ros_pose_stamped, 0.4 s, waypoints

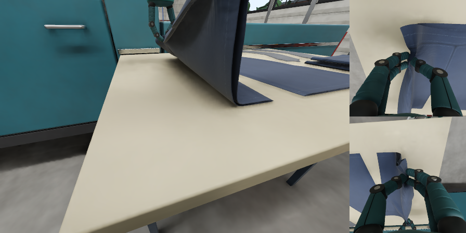R 376 73 967, 0 1 -100, -64 77 1, 0, tips 0 -9 144, 12 4 147, -12 3 146. L 663 290 888, 0 0 -100, 63 -77 0, 0, tips 0 13 145, 12 -4 147, -12 -4 146. Base. Head 23 34. Camera 174 34 906, 76 32 -56, 39 -92 0
right_pose: {position: {x: 0.3756, y: 0.0725, z: 0.9672}, orientation: {x: 0.339, y: -0.941, z: -0.005, w: 0.000}}
right_gripper: {position: 0.0000}
right_thumb: {thumb_x: 0.0000, thumb_y: -0.0093, thumb_z: 0.1444}
right_index: {index_x: 0.0115, index_y: 0.0040, index_z: 0.1466}
right_middle: {middle_x: -0.0115, middle_y: 0.0027, middle_z: 0.1461}
left_pose: {position: {x: 0.6626, y: 0.2903, z: 0.8876}, orientation: {x: -0.941, y: -0.337, z: 0.002, w: 0.001}}
left_gripper: {position: 0.0000}
left_thumb: {thumb_x: 0.0000, thumb_y: 0.0125, thumb_z: 0.1445}
left_index: {index_x: 0.0115, index_y: -0.0038, index_z: 0.1468}
left_middle: {middle_x: -0.0115, middle_y: -0.0040, middle_z: 0.1463}
base: {forward: 0.0000, left: 0.0000, turn_left: 0.000}
head: {pan: 0.398, tilt: 0.600}

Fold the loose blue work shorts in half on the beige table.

right_pose: {position: {x: 0.3824, y: 0.0667, z: 0.9732}, orientation: {x: 0.337, y: -0.941, z: 0.003, w: -0.001}}
right_thumb: {thumb_x: 0.0000, thumb_y: 0.0191, thumb_z: 0.1266}
right_index: {index_x: 0.0115, index_y: -0.0196, index_z: 0.1321}
right_middle: {middle_x: -0.0115, middle_y: -0.0198, middle_z: 0.1325}
left_pose: {position: {x: 0.6634, y: 0.2884, z: 0.8916}, orientation: {x: -0.942, y: -0.336, z: 0.001, w: 0.002}}
left_gripper: {position: 0.0003}
left_thumb: {thumb_x: 0.0000, thumb_y: -0.0165, thumb_z: 0.1270}
left_index: {index_x: 0.0115, index_y: 0.0210, index_z: 0.1321}
left_middle: {middle_x: -0.0115, middle_y: 0.0192, middle_z: 0.1329}
base: {forward: -0.0001, left: -0.0001, turn_left: 0.000}
